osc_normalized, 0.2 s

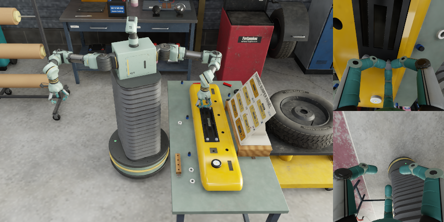R 61 -560 128, 0 0 -100, -61 79 0, 54, tips 0 -35 136, 30 17 136, -30 17 136. L 419 363 84, -1 0 -100, 30 -95 0, 12, tips 0 15 132, 13 -7 132, -11 -7 132. Base. Camera 1784 -461 1382, -70 29 -65, 36 93 2

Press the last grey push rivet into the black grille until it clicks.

[0.000, 0.000, 0.000, 0.000, 0.000, 0.000, 0.23, 0.000, 0.000, 0.000, 0.000, 0.000, 0.000, 0.000, 0.000, 0.000, -0.001, -0.002, -0.011, 0.000, 0.000, 0.000, 1.00, 0.000, 0.000, 0.000, 0.000, 0.000, 0.000, 0.000, 0.000, 0.000, 0.000, 0.000, 0.000]
